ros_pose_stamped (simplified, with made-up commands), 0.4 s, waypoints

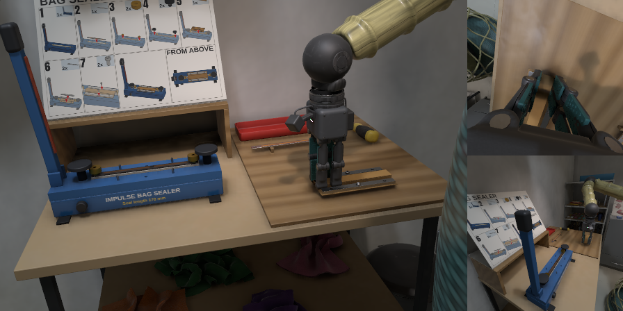R 511 -250 43, 1 -1 -100, 80 -60 1, 24. Base. Camera 81 422 435, 66 -64 -40, -72 -69 -7
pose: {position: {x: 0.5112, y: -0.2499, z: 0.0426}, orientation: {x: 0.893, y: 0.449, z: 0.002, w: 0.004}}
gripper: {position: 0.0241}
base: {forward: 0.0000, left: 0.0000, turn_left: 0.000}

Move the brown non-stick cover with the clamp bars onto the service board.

pose: {position: {x: 0.5108, y: -0.2502, z: 0.0324}, orientation: {x: 0.894, y: 0.449, z: 0.000, w: 0.006}}
gripper: {position: 0.0003}
base: {forward: 0.0000, left: 0.0001, turn_left: 0.000}
